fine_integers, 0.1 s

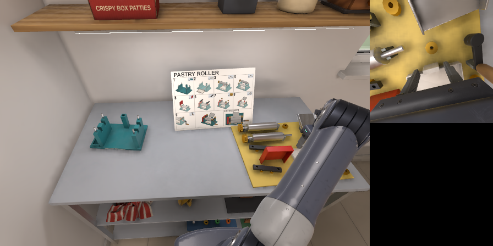R 502 -442 41, 0 0 -100, -1 -100 0, 62. Base. Head -3 46. Camera 22 148 718, 69 -3 -72, -5 -100 0
50204,-44159,4076,-31380,203,-20,6187,0,0,0,-471,8033

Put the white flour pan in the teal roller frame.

50247,-44176,4038,-31379,201,-81,2407,3,7,-4,-475,8031
